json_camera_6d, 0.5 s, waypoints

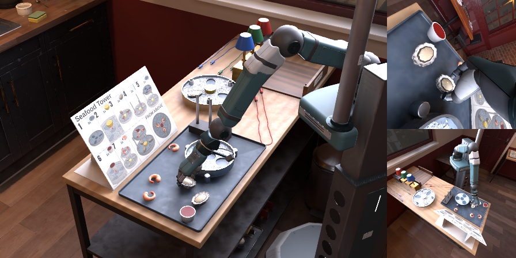R -25 182 1655, -18 63 76, -78 38 -50, 26, tips 15 18 124, 15 74 125, 6 44 70. Base. Camera 2016, -1 -80 -60
{"arm": {"position": [-0.025, 0.182, 1.655], "rotation": [0.605, 0.677, -0.418, -0.776, 0.383, -0.502], "gripper": 0.026, "thumb": [0.015, 0.018, 0.124], "index": [0.015, 0.074, 0.125], "middle": [0.006, 0.044, 0.070]}, "base": [0.000, 0.000, 0.000]}

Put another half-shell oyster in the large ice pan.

{"arm": {"position": [-0.052, 0.088, 1.635], "rotation": [0.553, 0.703, -0.447, -0.816, 0.351, -0.458], "gripper": 0.012, "thumb": [0.016, 0.025, 0.124], "index": [0.016, 0.067, 0.125], "middle": [0.006, 0.044, 0.065]}, "base": [0.000, 0.000, 0.000]}
